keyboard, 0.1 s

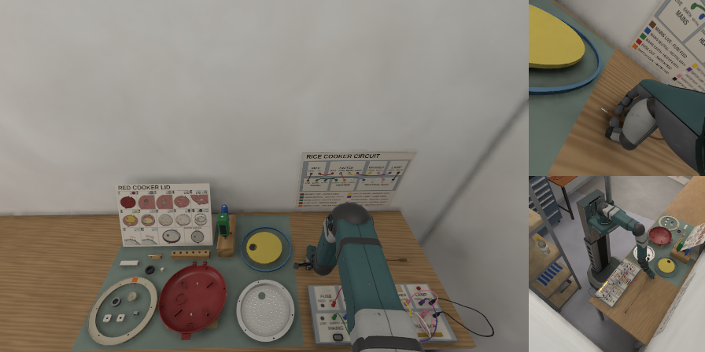R 193 1017 561, -9 100 2, 17 0 98, 1, tips 17 33 106, 19 54 109, 7 44 69. Base. Camera 1015, 0 66 75, 100 0 0

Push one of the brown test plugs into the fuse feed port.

> i1 e3 j2 x1
